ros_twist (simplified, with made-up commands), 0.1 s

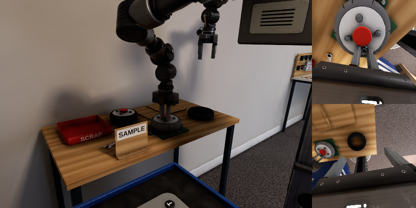R 440 -300 1170, 0 0 -100, -19 -98 0, 110. L 444 79 916, 0 0 -100, -99 -16 0, 19. Base. Camera -58 769 1255, 60 -74 -30, -78 -63 1

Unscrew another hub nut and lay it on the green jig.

right_twist: {linear: {x: 0.000, y: 0.000, z: 0.000}, angular: {x: 0.00, y: 0.00, z: 0.00}}
right_gripper: {position: 0.110}
left_twist: {linear: {x: 0.000, y: 0.004, z: 0.002}, angular: {x: -0.02, y: -0.01, z: 1.60}}
left_gripper: {position: 0.009}
cmd_vel: {linear: {x: 0.000, y: 0.000}, angular: {z: 0.00}}
